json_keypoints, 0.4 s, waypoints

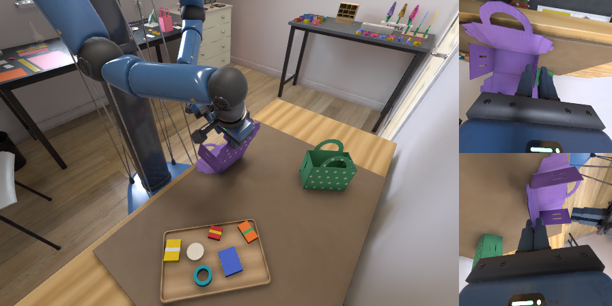R 494 -21 154, -16 35 -92, -98 6 20, 6. L 363 74 84, 79 -3 -62, 5 100 1, 16. Base. Camera 768 -385 552, -45 56 -69, 77 64 2
{"right": {"points": [513.6, -62.2, 264.6, 506.4, -21.4, 151.3, 481.4, -20.0, 156.3]}, "left": {"points": [268.4, 77.4, 157.6, 363.6, 91.4, 83.8, 361.8, 55.7, 83.3]}, "base": [0.0, 0.0, 0.000]}

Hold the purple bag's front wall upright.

{"right": {"points": [515.3, -61.2, 263.0, 507.6, -20.5, 149.6, 482.1, -19.0, 154.9]}, "left": {"points": [291.5, 111.8, 186.2, 379.5, 113.8, 102.8, 369.3, 79.8, 98.8]}, "base": [-0.1, 0.1, 0.000]}
